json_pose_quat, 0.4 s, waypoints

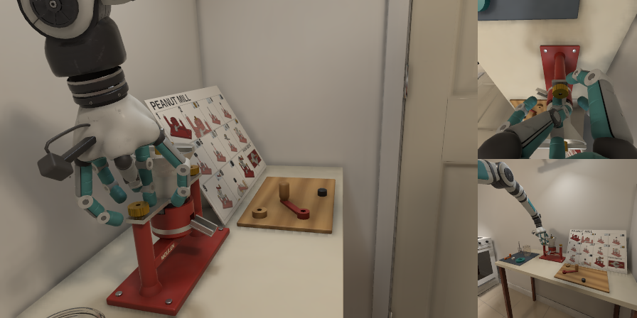R 727 -162 150, -11 -24 -96, 26 -94 21, 44, tips 0 26 129, 35 -11 147, 27 38 147, -10 14 154, -45 -14 147. Base. Camera 623 276 320, -7 -96 -27, -99 9 -6
{"arm": {"position": [0.727, -0.162, 0.150], "rotation": [0.114, 0.983, 0.122, -0.071], "gripper": 0.044, "thumb": [0.000, 0.026, 0.129], "index": [0.035, -0.011, 0.147], "middle": [0.027, 0.038, 0.147], "ring": [-0.010, 0.014, 0.154], "little": [-0.045, -0.014, 0.147]}, "base": [0.000, 0.000, 0.000]}

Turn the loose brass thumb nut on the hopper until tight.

{"arm": {"position": [0.726, -0.161, 0.152], "rotation": [0.115, 0.983, 0.123, -0.070], "gripper": 0.045, "middle": [0.028, 0.039, 0.147], "ring": [-0.011, 0.021, 0.156]}, "base": [0.000, 0.000, 0.001]}
